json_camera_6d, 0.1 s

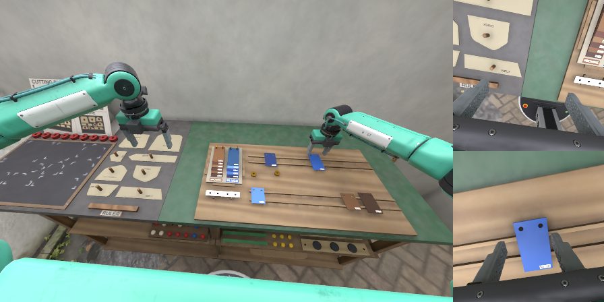R 433 6 777, 1 69 72, 100 5 -5, 64. L -251 -25 543, 0 69 72, 100 5 -5, 110. Base. Camera 1449, 0 -69 -72
{"right": {"position": [0.433, 0.006, 0.777], "rotation": [0.070, -0.723, 0.687, 0.998, 0.046, -0.053], "gripper": 0.064}, "left": {"position": [-0.251, -0.025, 0.543], "rotation": [0.074, -0.721, 0.689, 0.997, 0.053, -0.051], "gripper": 0.110}, "base": [0.000, 0.000, 0.000]}

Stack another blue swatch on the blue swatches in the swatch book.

{"right": {"position": [0.439, 0.014, 0.784], "rotation": [0.070, -0.723, 0.687, 0.998, 0.045, -0.054], "gripper": 0.064}, "left": {"position": [-0.251, -0.025, 0.543], "rotation": [0.074, -0.721, 0.690, 0.997, 0.053, -0.051], "gripper": 0.110}, "base": [0.000, 0.000, 0.000]}
